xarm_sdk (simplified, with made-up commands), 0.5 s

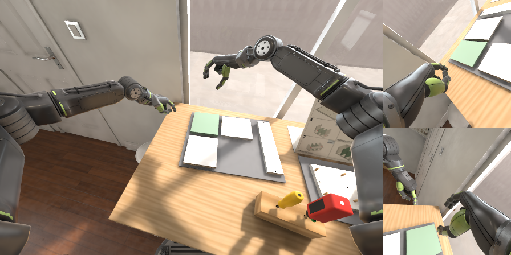R 647 -86 308, 11 32 -94, 70 64 30, 56, tips 15 11 125, 23 82 125, 6 82 125, -10 40 66, -21 39 59. L 603 133 149, -1 -1 -100, -79 61 0, 0, tips 33 -78 95, 29 -110 121, 5 -40 64, -10 -37 59, -22 -37 55. Base. Head 0 47. Camera 105 0 610, 68 0 -74, 0 -100 0
right.set_servo_cartesian([647.1, -86.2, 308.0, 162.1, -8.8, 135.3])
right.set_gripper_position(492)
right.move_thumb(15.4, 11.5, 124.6)
right.move_index(23.4, 82.0, 125.1)
right.move_middle(6.4, 82.1, 125.5)
right.move_ring(-9.7, 39.8, 66.4)
right.move_little(-21.4, 39.5, 59.2)
left.set_servo_cartesian([603.4, 133.4, 149.5, 180.0, -0.6, -127.5])
left.set_gripper_position(0)
left.move_thumb(32.7, -78.1, 94.5)
left.move_index(28.8, -109.8, 121.5)
left.move_middle(5.4, -39.8, 63.8)
left.move_ring(-9.9, -37.2, 59.1)
left.move_little(-21.8, -37.3, 54.7)
base.move(0.0, 0.0, 0.0)
head.move(0.1, 47.2)

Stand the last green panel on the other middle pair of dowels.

right.set_servo_cartesian([668.9, -123.4, 194.9, 162.2, -12.5, 130.3])
right.set_gripper_position(494)
right.move_thumb(15.5, 11.3, 124.6)
right.move_index(23.4, 82.2, 125.1)
right.move_little(-20.9, 39.6, 58.7)
left.set_servo_cartesian([632.9, 99.0, 106.1, 180.4, -0.7, -134.1])
left.move_thumb(32.6, -78.5, 94.4)
left.move_index(28.5, -110.2, 121.2)
left.move_middle(5.4, -39.9, 63.7)
left.move_ring(-9.5, -37.7, 59.5)
left.move_little(-21.6, -37.3, 54.7)
base.move(-0.1, -0.1, 0.0)
head.move(-0.1, 47.1)
